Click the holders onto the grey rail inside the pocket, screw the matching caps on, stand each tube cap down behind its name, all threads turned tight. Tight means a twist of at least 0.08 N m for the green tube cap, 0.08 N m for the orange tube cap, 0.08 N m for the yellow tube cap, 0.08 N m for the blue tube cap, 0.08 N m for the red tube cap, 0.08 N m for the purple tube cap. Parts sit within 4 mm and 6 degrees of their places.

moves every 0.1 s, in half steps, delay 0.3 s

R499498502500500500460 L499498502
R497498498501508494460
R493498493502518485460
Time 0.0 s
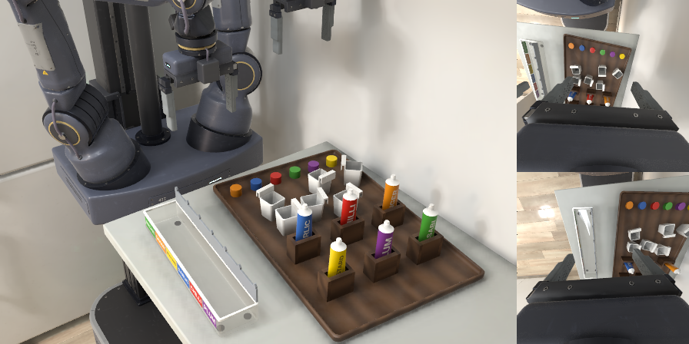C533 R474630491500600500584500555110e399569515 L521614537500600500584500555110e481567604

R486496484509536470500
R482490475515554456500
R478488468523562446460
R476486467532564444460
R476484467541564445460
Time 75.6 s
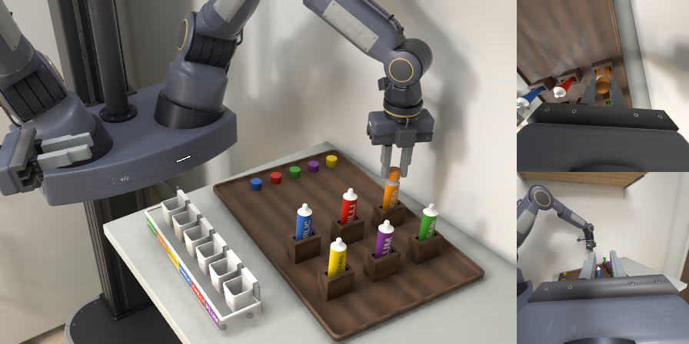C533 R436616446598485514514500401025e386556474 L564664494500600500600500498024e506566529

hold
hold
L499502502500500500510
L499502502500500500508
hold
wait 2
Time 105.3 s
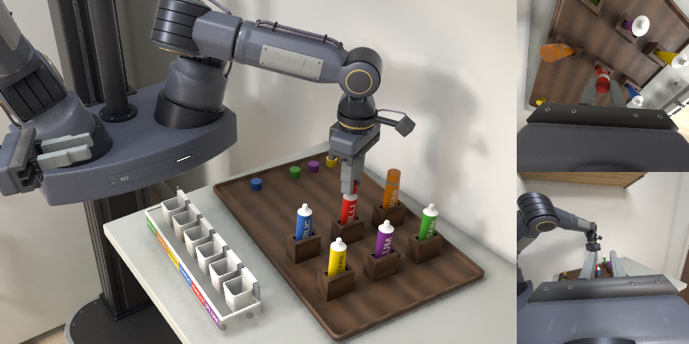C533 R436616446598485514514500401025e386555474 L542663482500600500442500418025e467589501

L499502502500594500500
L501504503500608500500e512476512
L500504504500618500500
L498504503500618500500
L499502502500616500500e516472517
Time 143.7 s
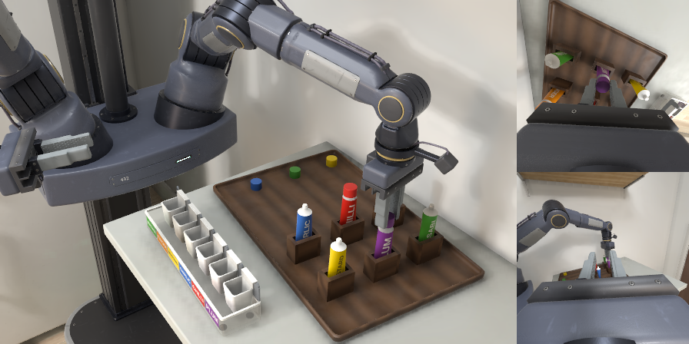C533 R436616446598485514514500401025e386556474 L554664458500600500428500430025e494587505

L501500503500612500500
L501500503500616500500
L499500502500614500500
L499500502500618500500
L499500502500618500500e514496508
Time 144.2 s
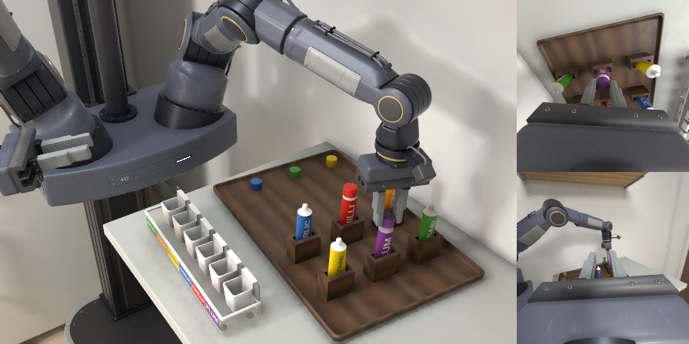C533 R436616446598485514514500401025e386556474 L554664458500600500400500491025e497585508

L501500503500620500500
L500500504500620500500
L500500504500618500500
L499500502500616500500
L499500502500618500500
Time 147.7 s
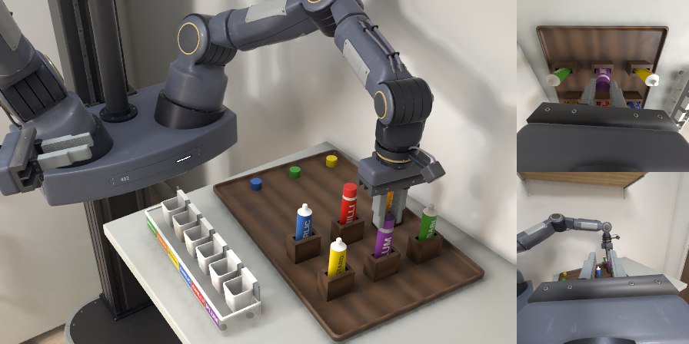C533 R436616446598485514514500401025e386555474 L554664458500600500408500462025e535592533

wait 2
L499500502500494500500
L499500502500466500500
L499498502500432500500
L499496502500406500500
L499498502500390500500
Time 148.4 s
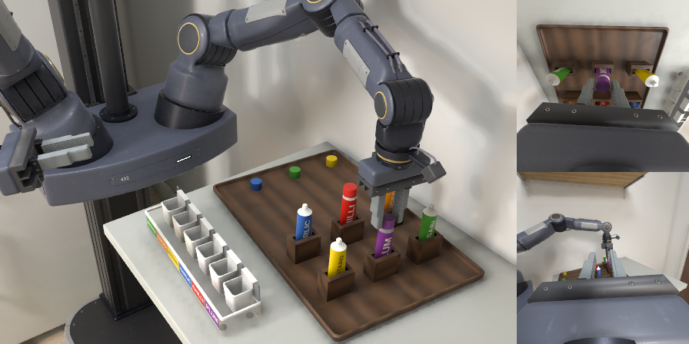C533 R436616446598485514514500401025e386555474 L554665458500600500409500458032e534592533

L499498502501384498500
L501498503501384498500
L501498503500382500500
L499498502500380500500e490494497
L498498503500380500500
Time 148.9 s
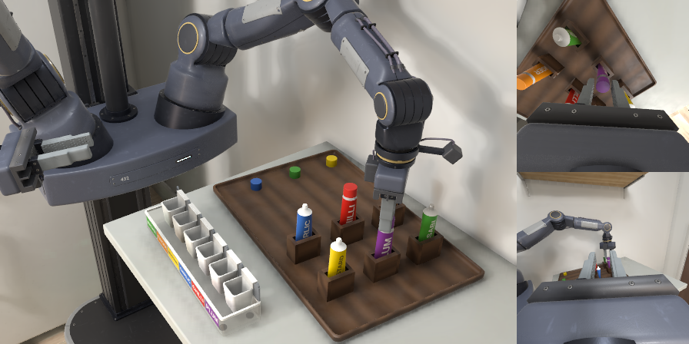C533 R436616446598485514514500401025e386555474 L554664458500600500479500402032e532589531

L498500503500382500500
L499498502500384500500
L499498502500384500500
L499498502500382500500
L501500503500382500500
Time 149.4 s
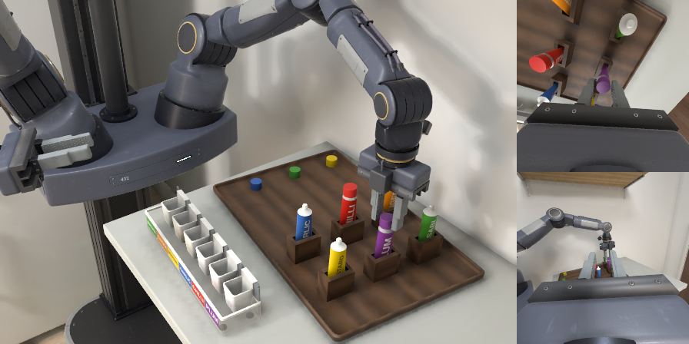C533 R436616446598485514514500401025e386556474 L554664458500600500576500435032e529586530

L501498503500382500500
L499498502500382500500
L499498502500384500500
L498500503500382500500e490498489
L498498503500384500500
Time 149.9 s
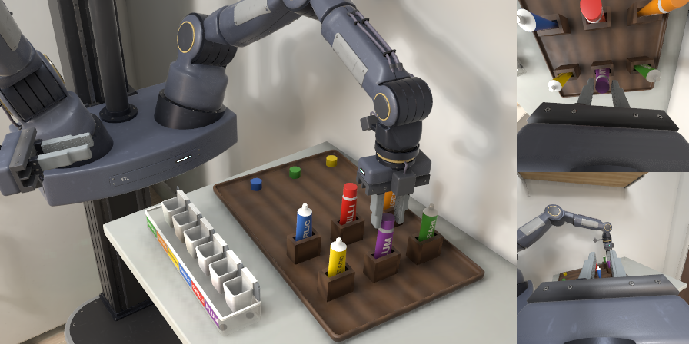C533 R436616446598485514514500401025e386555474 L554664458500600500593500537032e524583527

L501498503500384500500
L499498502500382500500
L499500502500382500500
L499498502500382500500
L501498503500384500500
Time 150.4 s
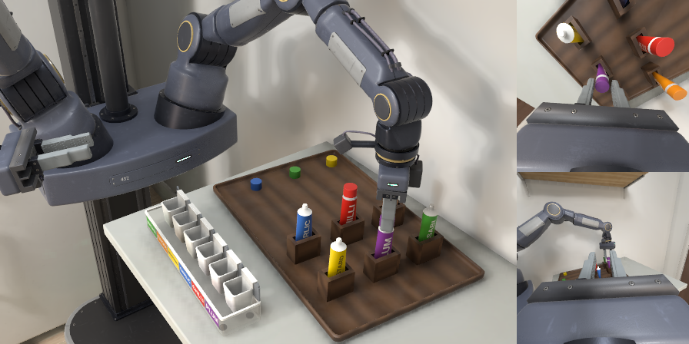C533 R436616446598485514514500401025e386555474 L554664458500600500501500600032e519581524

L499498502500384500500
L498498503500384500500
L498498503500382500500
L501500503500382500500
L499500502500382500500
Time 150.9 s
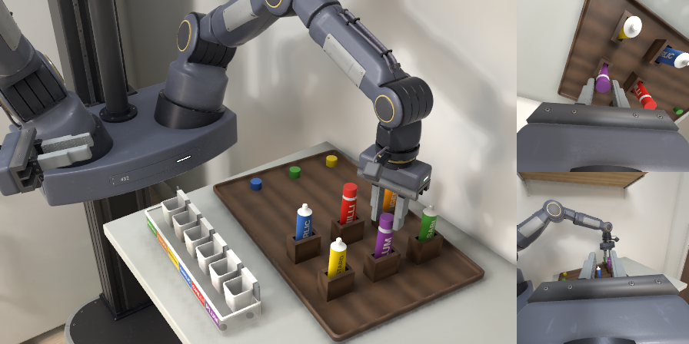C533 R436616446598485514514500401025e386555474 L554664458500600500418500557032e515580521

L499498502501388498500
L499498502501416498500
L500500504500446500500e462510470
L501502505500460500500e434522450
L499500502500464500500e425540438
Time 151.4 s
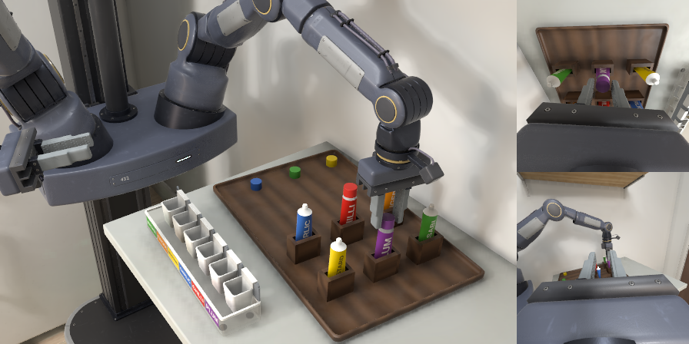C533 R436616446598485514514500401025e386555474 L554664458500600501409500458032e510580517

L500496500498472499500e440544449
L500494500498486499500
hold
hold
hold
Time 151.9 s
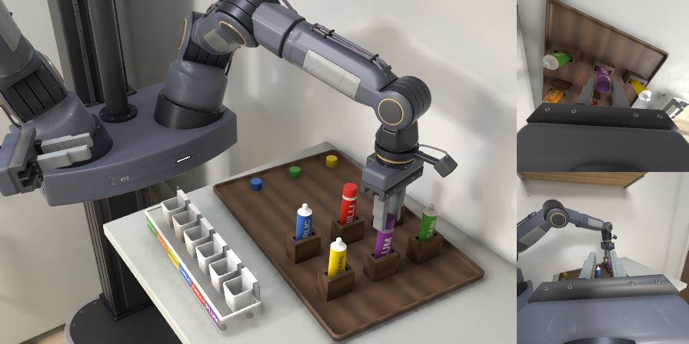C533 R436616446598485514514500401025e386555474 L554665458500600500428500431032e495586506

hold
L501500503500500500490
hold
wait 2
L499498502500504500500
L499498502500532500500
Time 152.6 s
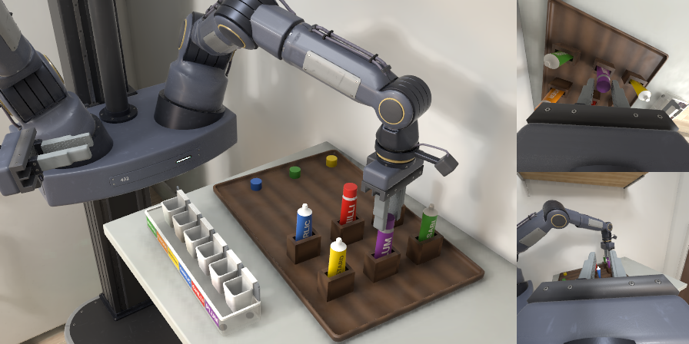C533 R436616446598485514514500401025e386556474 L554664458500600500428500430026e495587506

L501498503500564500500
L501498503500592500500
L501498503500610500500e512494507
L501498503500616500500
L499498502499618502500
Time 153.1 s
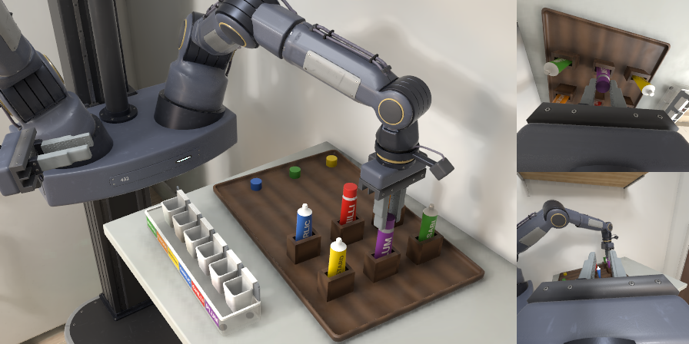C533 R436616446598485514514500401025e386556474 L554664458500600500414500448025e495586506

L499498502499618502500
L499498502500616500500
L499498502500616500500
L499498502499618502500
L499498502499616502500
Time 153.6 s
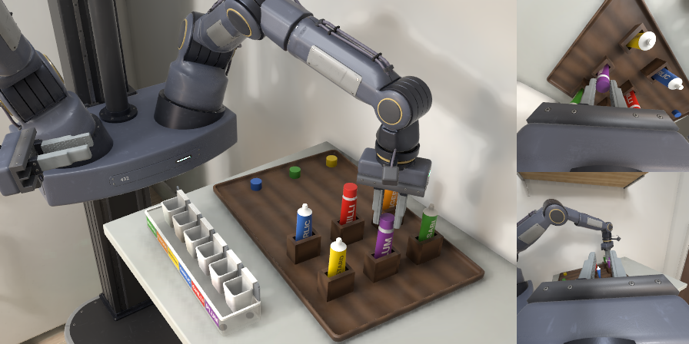C533 R436616446598485514514500401025e386556474 L554665458500600500413500548025e499583510

L498498503500616500500e515498509
L498498503500616500500
L498500503500618500500
L501500503500620500500
L501498503500616500500
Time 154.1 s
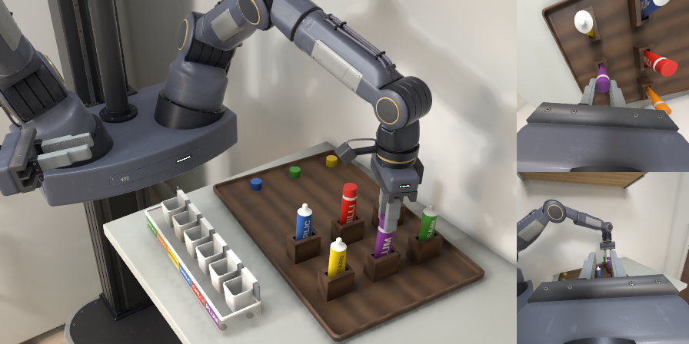C533 R436616446598485514514500401025e386556474 L554665458500600500501500600025e504581513

L499498502500616500500
L498498503500620500500
L498498503500616500500e515502507
L498498503500618500500
L498500503500616500500
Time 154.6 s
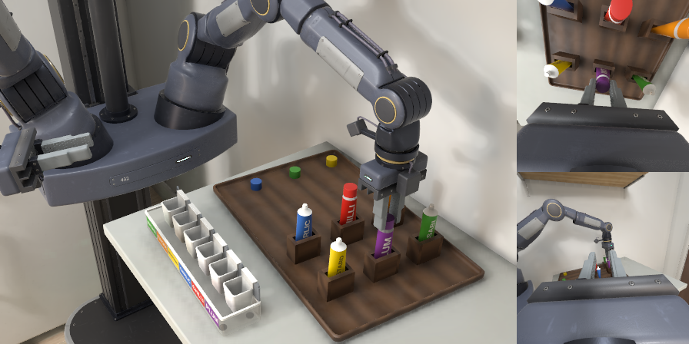C533 R436616446598485514514500401025e386556474 L554665458500600500589500546025e509580517

L500500504500618500500
L500500504500618500500
L498498503500618500500
L499498502500618500500
L499498502500618500500
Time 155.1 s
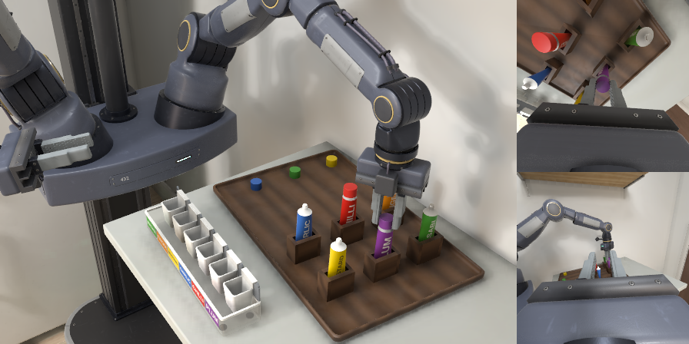C533 R436616446598485514514500401025e386556474 L554665458500600500583500444025e514580521

L501498503500618500500
L501498503500616500500
L501498503500616500500
L499498502500616500500
L499500502500588500500
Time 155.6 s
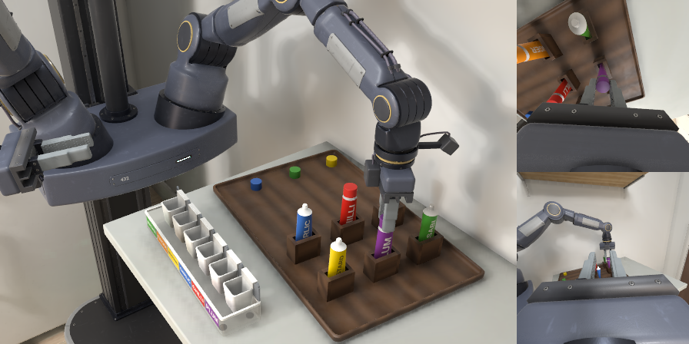C533 R436616446598485514514500401025e386556474 L554665458500600500489500401025e520581524

L500500504500550500500
L498500503500532500500
L498502503500528500500e526520511
L496502502502528501500e550542526
L499500502500526500500e563560531
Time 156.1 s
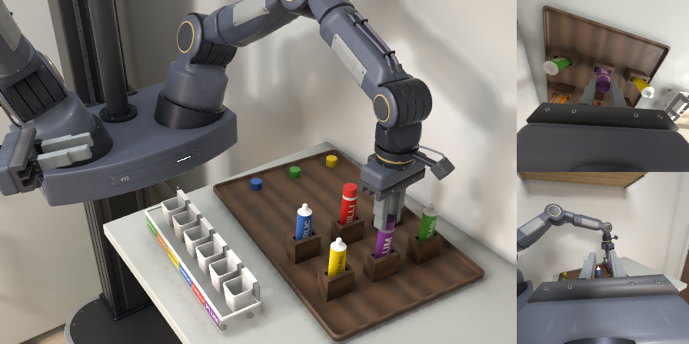C533 R436616446598485514514500401025e386556474 L554665458500600500417500444025e524583527

L502500501499518502500e545548523
hold
hold
hold
L499498502500500500510
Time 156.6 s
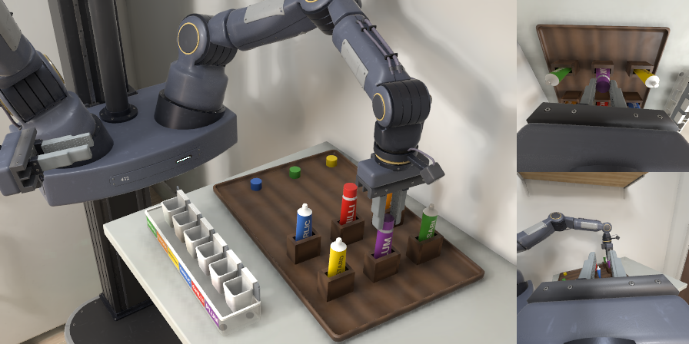C533 R436615446598485514514500401025e386555474 L554665458500600500408500462024e534592533

hold
hold
hold
hold
L499482502
L498462503e500496504
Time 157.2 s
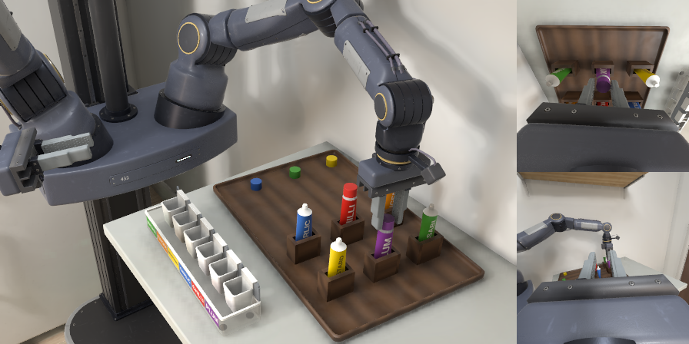C533 R436616446598485514514500401025e386555474 L554665458500600500408500462034e534592533

L494434510498488499500
L489418519500472500500
L474422531500444500500
L463446545500416500500
L455474555500400500500
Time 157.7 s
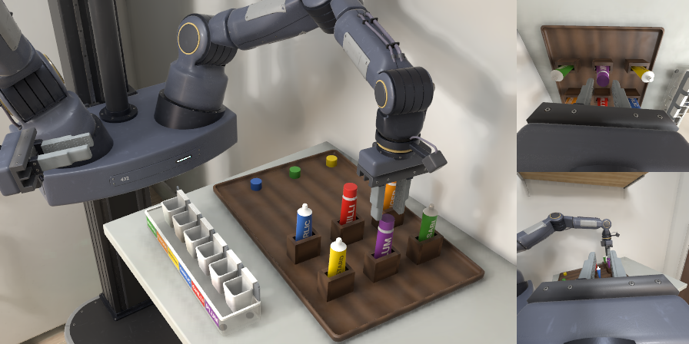C533 R436616446598485514514500401025e386556474 L554658459500600500409500459034e534590534

L453496558502394501500
L452514560502390501500
L453522558500392500500
L452528560500392500500e479462539
L453532558500392500500
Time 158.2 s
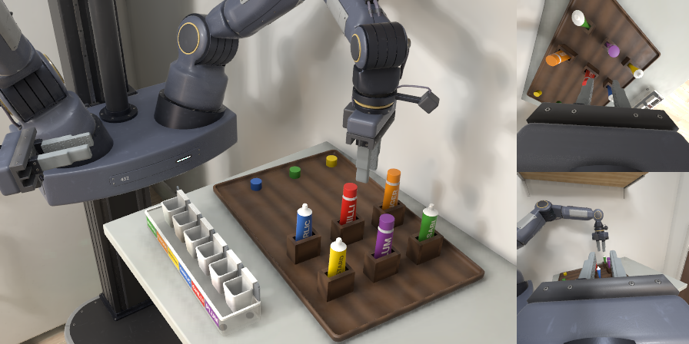C533 R436616446598485514514500401025e386556474 L544646470500600500462500408034e530573546

L453538558501390503500
L453538558499392502500
L453538558500392500500
L452538560502390501500
L453538558502392501500
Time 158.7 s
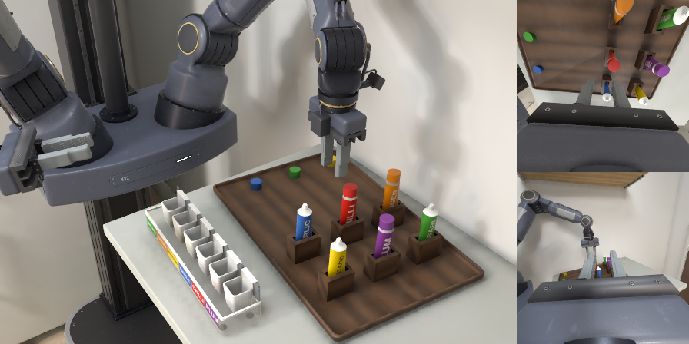C533 R436616446598485514514500401025e386556474 L531655487500600500564500423034e521561557

L453540558500392500500
L453540558500392500500
L453538558500390500500
L453538558500390500500
L453538558500392500500
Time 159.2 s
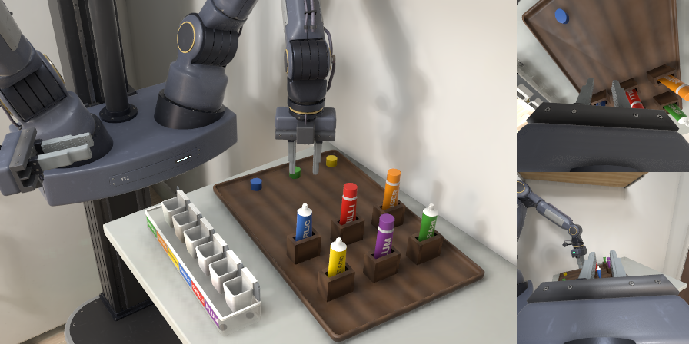C533 R436616446598485514514500401025e386556474 L520665500500600500600500502034e514555560

L452540560500390500500
L453538558500392500500
L454538556499394502500
L457538556499398502500
L465530546500416500500
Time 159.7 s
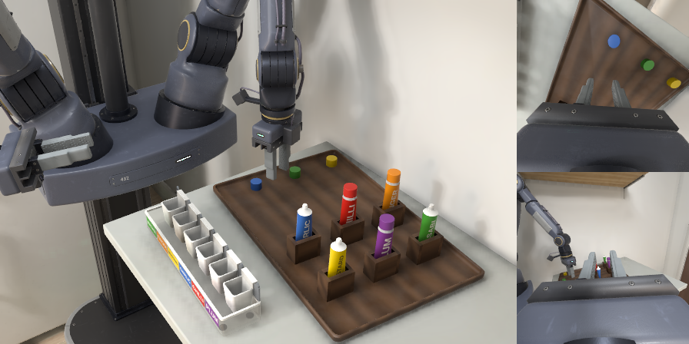C533 R436616446598485514514500401025e386556474 L506677517501600500543500590034e504551556

L476520532502442501500
L487510518500470500500
L496502507500490500500
L499500502500498500500
hold
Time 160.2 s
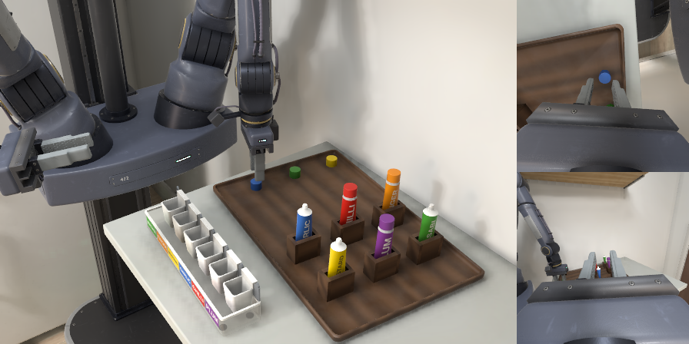C533 R436616446598485514514500401025e386556474 L497685528500600500474500597034e496550548

hold
L499512502
L500530500
L500534500
L500528500
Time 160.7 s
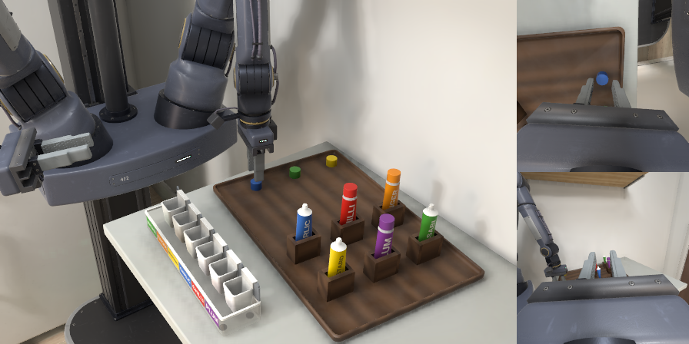C533 R436616446598485514514500401025e386556474 L497685528500600500469500595034e496551547

L499516502
L499506502
hold
hold
hold
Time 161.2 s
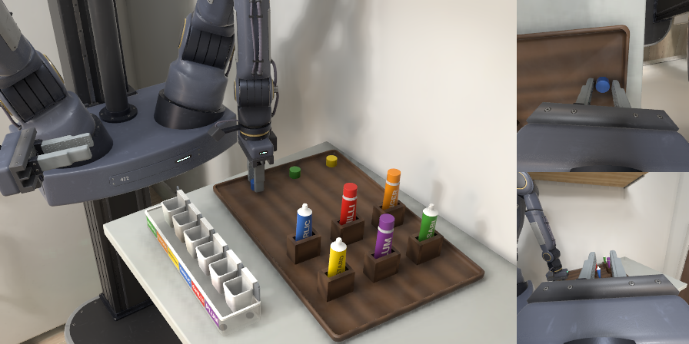C533 R436616446598485514514500401025e386556474 L497692528500600500470500595034e496556536

hold
L501500503
L502500501
hold
hold
hold
L499500502500500500487
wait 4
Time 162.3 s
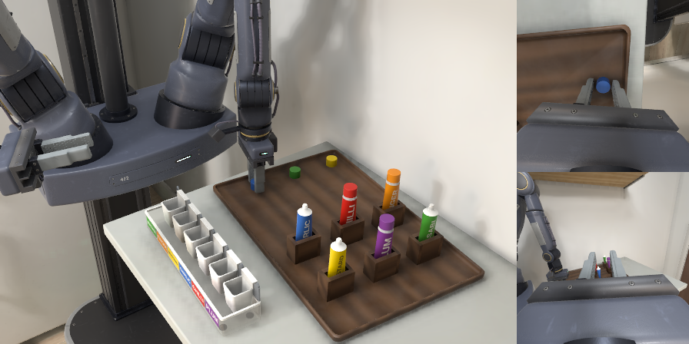C533 R436616446598485514514500401025e386556474 L497693528500600500470500595034e496556536

hold
L501490503
L501470498500496500500
L508450484500480500500
L518432455500448500500e496464575
L529426429500418500500
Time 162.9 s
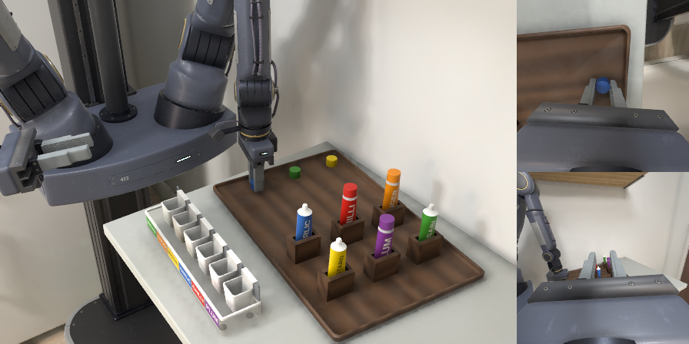C533 R436616446598485514514500401025e386556474 L497692528500600500470500595025e496556537

L536434410500398500500
L540444400500390500500
L539448397500388500500
L540450400498388499500
L540450400499386497500e450518437
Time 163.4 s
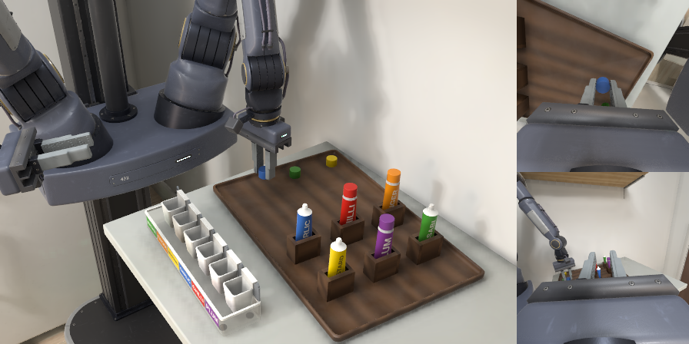C533 R436616446598485514514500401025e386556474 L503676514500600500425500566025e493549550

L538452406501392498500e430528422
L531460423500414500500e425534424
L526468438498428499500e424544425
L525474447498434499500e407568411
L522476452500442500500e394598398
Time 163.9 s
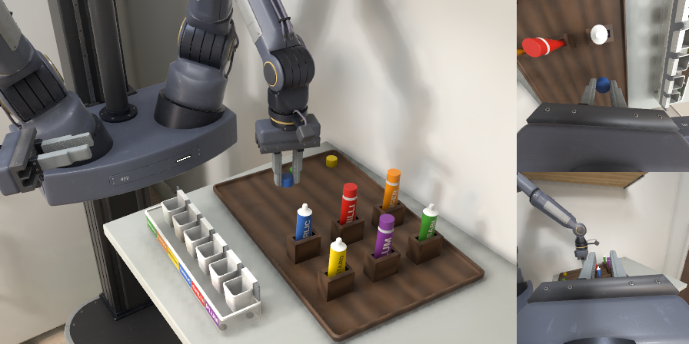C533 R436616446598485514514500401025e386556474 L513663487500600501405500470025e480552536

L516478458498456499500e404622400
L509484473498474499500e438596432
L503494490498490499500
hold
hold
